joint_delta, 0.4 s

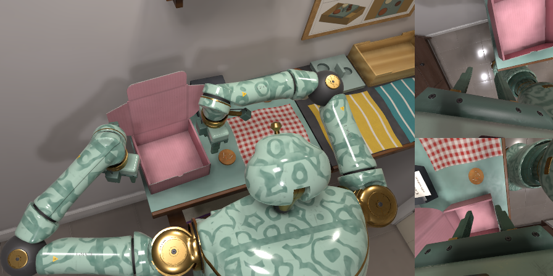R joints 122 1 -87 94 -109 112 -39, 420 70 170, 1 0 -100, -100 -9 -1, 50. L joints 121 84 -81 136 151 -126 78, 364 333 167, 9 -3 -100, -36 -93 0, 50. Torso joints 209. Base. Camera -123 270 1145, 49 -17 -86, -24 -97 5

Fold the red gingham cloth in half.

R500499500499500500500500 L499501500500499500498500 B473403501
